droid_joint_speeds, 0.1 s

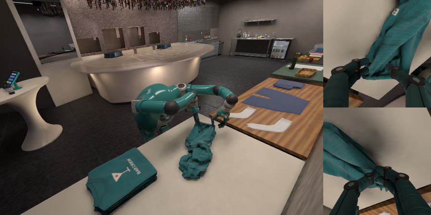R joints 133 23 -79 106 89 -84 -27, 370 135 90, 22 8 -97, -75 65 -12, 0, tips 0 -4 146, 12 4 147, -12 3 147. L joints 108 61 -61 84 -70 104 -80, 521 173 113, -27 -15 -95, -63 -72 30, 36, tips 0 27 145, 12 -26 147, -12 -26 146. Torso joints 363. Base. Camera 994 -688 788, -70 52 -48, 62 78 -6

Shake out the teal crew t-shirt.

[0.00, 0.00, 0.00, -0.01, 0.00, 0.00, 0.00, 1.00, 0.000, 0.000, 0.000, 0.000, 0.000, 0.000, 0.000, 0.000, 0.000, -0.05, -0.29, 0.03, -0.39, 0.04, 0.07, -0.66, 0.71, 0.000, 0.000, 0.000, 0.000, 0.000, 0.000, 0.000, 0.000, 0.000, 0.000, 0.000, 0.000, 0.00]
